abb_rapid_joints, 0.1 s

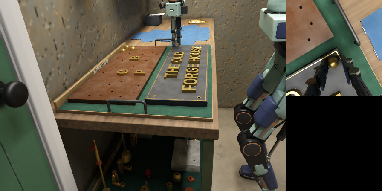R joints -26 38 -38 115 38 39 158, 471 -41 904, 1 0 -100, -27 -96 0, 34. Torso joints 396. Base. Camera 318 1087 1202, 27 -85 -46, -96 -25 -9
MoveAbsJ [-25.7,38.5,-38.4,114.7,38.0,39.3,158.3], vmax, fine, tool0;
g_MoveTo 34.1;
Set_torso [396.5];
Set_base [0.0,0.0,0.0];

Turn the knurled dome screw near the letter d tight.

MoveAbsJ [-25.2,38.4,-37.8,114.6,37.5,39.1,156.5], vmax, fine, tool0;
g_MoveTo 39.8;
Set_base [0.0,0.2,0.0];
